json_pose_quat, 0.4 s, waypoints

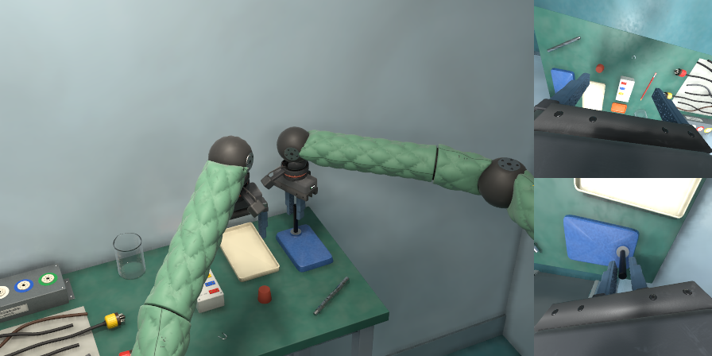R 933 188 90, 0 0 -100, 90 43 0, 22. L 683 438 275, 0 0 -100, 0 100 0, 110. Camera -558 855 1364, 76 -30 -58, -38 -92 -2
{"right": {"position": [0.933, 0.188, 0.090], "rotation": [0.002, 0.532, 0.846, -0.002], "gripper": 0.022}, "left": {"position": [0.683, 0.438, 0.275], "rotation": [0.001, 0.000, -1.000, 0.001], "gripper": 0.110}}

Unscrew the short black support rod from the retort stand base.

{"right": {"position": [0.932, 0.188, 0.084], "rotation": [0.001, 0.550, 0.835, -0.003], "gripper": 0.019}, "left": {"rotation": [0.001, 0.000, -1.000, 0.000]}}
